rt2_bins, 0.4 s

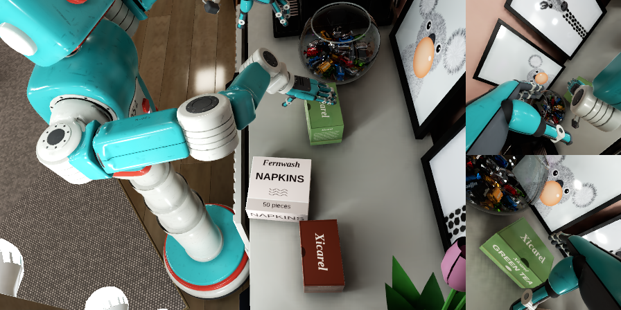R 416 72 94, 10 1 -99, 99 7 10, 63, tips 10 -20 74, 14 81 75, 3 82 76, -8 82 73, -19 79 59. L 337 85 311, 0 0 -100, -100 0 0, 63, tips 10 8 81, 14 -69 82, 3 -70 83, -8 -70 80, -19 -69 68. Camera 384 -435 775, -16 48 -86, 99 4 -16

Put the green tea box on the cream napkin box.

0 133 129 127 127 127 130 0 128 129 128 128 128 129 128 128 128 128 128 128 128 128 128 128 128 128 128 128 128 0 128 128 128 128 128 128 128 128 128 128 128 128 128 128 128
